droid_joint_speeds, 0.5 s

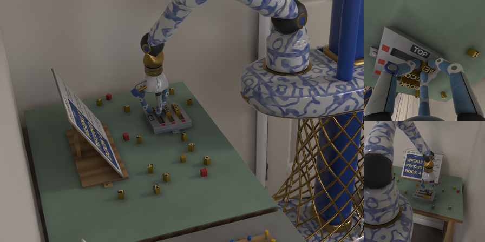R joints -21 52 -40 110 45 35 42, 486 -113 40, -1 -12 -99, 2 -99 12, 22, tips 0 -19 146, 16 9 146, -17 9 146. Torso joints 578. Base. Camera 915 1582 990, -25 -83 -50, -95 32 -5

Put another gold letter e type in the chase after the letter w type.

[0.00, 0.00, 0.00, 0.00, 0.00, 0.00, 0.00, 0.81, 0.000, 0.000, 0.000, 0.002, 0.001, 0.000, -0.002, 0.002, 0.002, 0.000, 0.000, 0.000, 0.000]
